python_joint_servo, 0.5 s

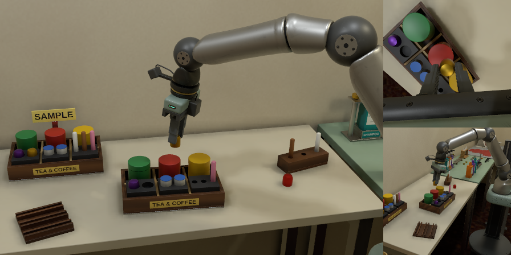R joints 47 32 9 77 -5 62 -1, 505 -411 971, 12 -10 -99, -61 -79 0, 26. Torso joints 420. Camera 745 754 1573, -21 -87 -44, -97 23 2
arm.servo_j([0.824, 0.558, 0.151, 1.349, -0.088, 1.080, -0.010])
arm.gripper.move(0.026)
torso.move(0.420)

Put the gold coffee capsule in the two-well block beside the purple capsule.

arm.servo_j([0.727, 0.644, 0.251, 1.235, -0.147, 1.122, -0.067])
arm.gripper.move(0.024)
